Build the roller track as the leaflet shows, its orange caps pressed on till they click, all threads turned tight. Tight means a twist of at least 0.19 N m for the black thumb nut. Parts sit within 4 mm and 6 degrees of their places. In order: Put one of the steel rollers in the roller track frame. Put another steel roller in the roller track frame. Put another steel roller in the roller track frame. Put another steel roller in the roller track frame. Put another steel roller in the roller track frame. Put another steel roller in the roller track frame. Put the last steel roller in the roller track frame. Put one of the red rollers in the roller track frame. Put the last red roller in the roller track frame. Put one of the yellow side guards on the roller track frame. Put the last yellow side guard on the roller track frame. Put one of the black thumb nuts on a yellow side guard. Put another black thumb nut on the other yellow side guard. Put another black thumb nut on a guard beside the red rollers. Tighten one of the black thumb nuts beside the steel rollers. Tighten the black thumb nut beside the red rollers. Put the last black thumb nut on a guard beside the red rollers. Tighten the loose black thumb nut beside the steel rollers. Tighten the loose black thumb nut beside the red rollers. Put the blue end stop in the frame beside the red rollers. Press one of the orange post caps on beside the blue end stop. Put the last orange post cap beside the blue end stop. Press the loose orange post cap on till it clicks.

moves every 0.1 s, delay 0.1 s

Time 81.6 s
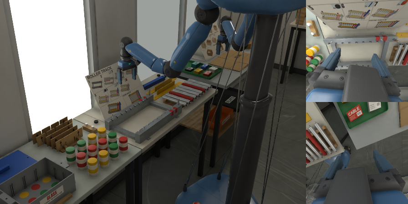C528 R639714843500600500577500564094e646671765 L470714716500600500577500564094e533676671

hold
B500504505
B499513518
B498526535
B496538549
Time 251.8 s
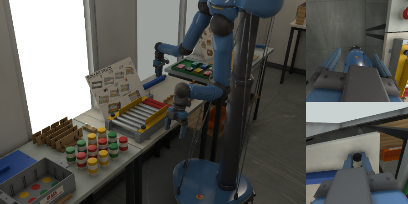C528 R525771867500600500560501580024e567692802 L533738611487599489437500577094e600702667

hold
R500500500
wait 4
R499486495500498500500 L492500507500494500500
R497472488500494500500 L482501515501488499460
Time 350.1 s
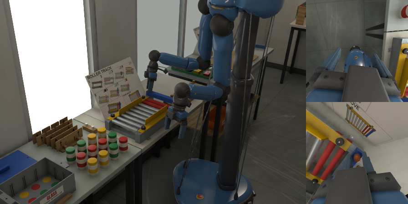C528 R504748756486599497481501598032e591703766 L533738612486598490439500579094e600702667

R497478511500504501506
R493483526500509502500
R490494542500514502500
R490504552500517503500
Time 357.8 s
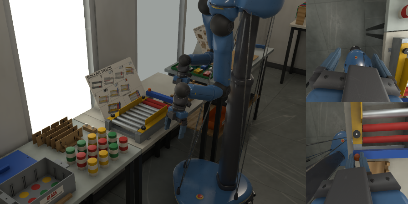C528 R549745722486596476413500549018e617695789 L533738612486598490439500579094e600702667

R499504500
R499503500
hold
hold
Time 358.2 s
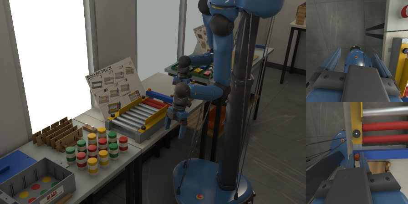C528 R549747722487596476413500549018e617695789 L533738612486598490439500579094e600702667

hold
R500502500
R500505500500500500500
R500507500
R500509500
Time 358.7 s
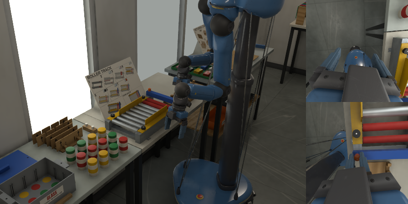C528 R549747722486596475413500549018e617695789 L533738612486598490439500579094e600702667

hold
hold
R500505500
R500501500501500499510
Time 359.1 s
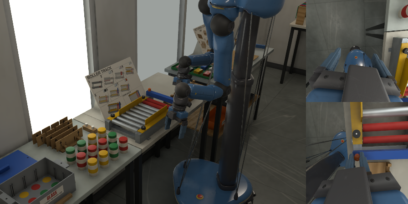C528 R549747722486596475413500549018e617695790 L533738612486598490439500579094e600702667

R500501500501500499509
hold
hold
R500499500
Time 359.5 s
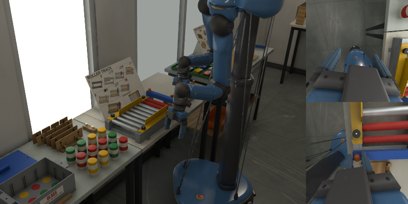C528 R549747722487596476413500549027e616696789 L533738612486598490439500579094e600702667

R500493501503500498500
R500488501507500496500
R500491500510500495500
R500495500513499494500
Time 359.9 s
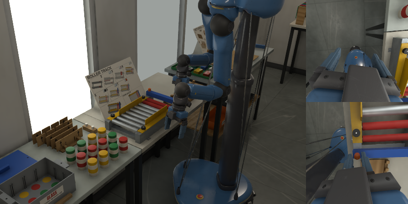C528 R549744722492598485413500549027e611698786 L533738612486598490439500579094e600702667

R500497501513500494500
R500497501511500494500
R501498501506500496500
R501499500502500499500
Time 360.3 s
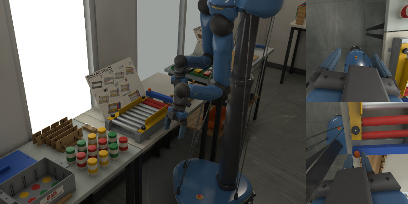C528 R549743723500600500413500549027e603701779 L533738611486598490439500579094e600702667

hold
R500500500500500500473
hold
hold
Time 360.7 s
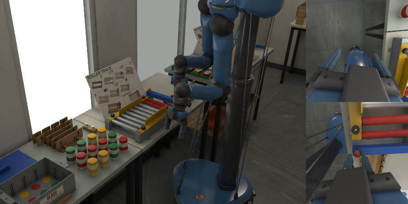C528 R549743723500600500413500549027e603701779 L533738612486598490439500579094e600702667

R500500500
hold
hold
hold
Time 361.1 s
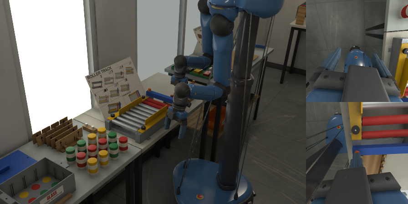C528 R549743723500600500413500549000e603701779 L533738612486598490439500579094e600702667

hold
R500503500
R500505500
R500506500
R500506500
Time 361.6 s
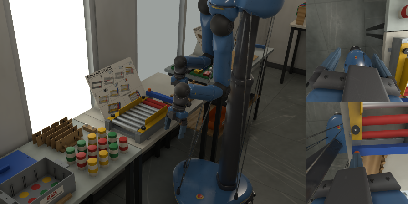C528 R549744723500600500413500549000e603701779 L533738612486598490439500579094e600702667

R500507500
R500510500
R500512501
R500514501
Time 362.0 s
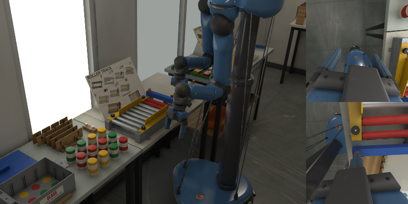C528 R549745722500600500413500549000e603701780 L533738612486598490439500579094e600702667

hold
hold
R500504501
R500494503
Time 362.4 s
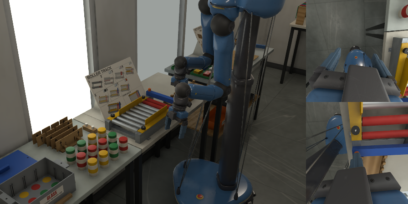C528 R549745722500600500413500549000e603701779 L533738612486598490439500579094e601702667

R496487514498500501500
R492483525495500503540
R490481535493500503540
R488479541493500504540
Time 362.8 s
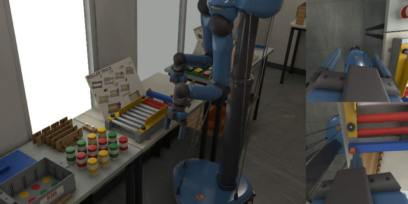C528 R547739730498600495413500549000e612699781 L532738611486598490439500579094e600702667

R488479542493500504540
R488480539493500504540
R489484531495500503540
R492488522497500503540
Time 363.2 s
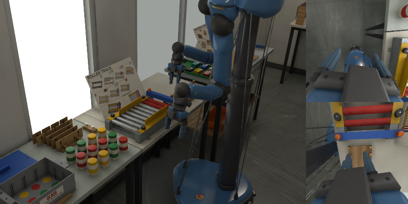C528 R543730748492598484413501549051e622697770 L533738612486598490439500579094e600702667

R495494512499500502536
R499498505
hold
hold
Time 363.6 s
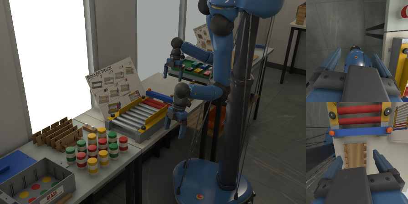C528 R541728753490598482413500549094e622697767 L533738612486598490439500579094e600702667

hold
hold
hold
hold
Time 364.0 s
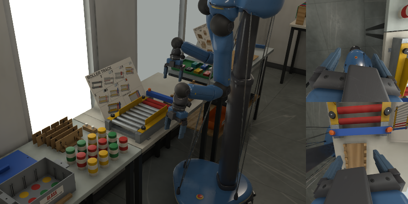C528 R541728753490598482413500549094e622697767 L533738612486598490439500579094e600702667

hold
hold
hold
hold
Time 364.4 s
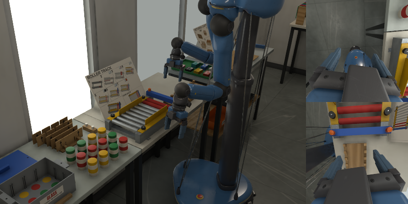C528 R541728753490598482413500549094e622697767 L533738612486598490439500579094e600702667

hold
hold
hold
hold
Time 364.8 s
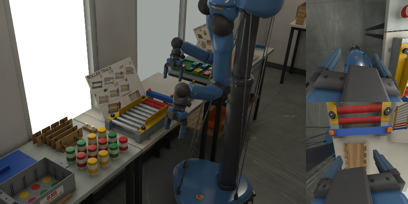C528 R541728753490598482413500549094e622697767 L533738612486598490439500579094e600702667

done
